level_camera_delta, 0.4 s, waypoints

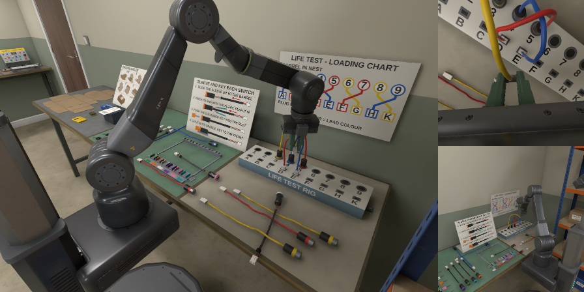R 259 422 703, 2 99 13, 100 -1 -4, 16. Base. Camera 605, -1 51 86, 100 2 0

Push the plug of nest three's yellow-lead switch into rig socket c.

R442552563534560489484 B500500500
